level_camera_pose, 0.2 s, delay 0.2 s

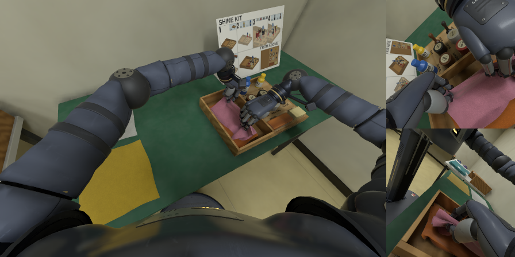R 226 473 315, -21 97 -11, -87 -24 -44, 0, tips 17 48 121, 23 58 126, 5 53 124, -12 49 122, -28 51 109. L 159 473 452, -20 98 -9, -87 -22 -44, 0, tips 15 -55 118, 23 -61 126, 2 -55 125, -13 -51 122, -28 -52 110. Base. Head -3 57. Camera 525, 0 84 54, 100 0 0
R556618329479597489413476456000t500500500i500500500m500500500r500500500l500500500 L540618363480598491413478456000t500500500i500500500m500500500r500500500l500500500 B500500500 E500500

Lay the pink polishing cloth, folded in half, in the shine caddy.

R559620330477597488414474457000t504531479i496472487m500490494r500501500 L542620364477597489414475457000t505477484i496528488m502510495r500499500 E499499
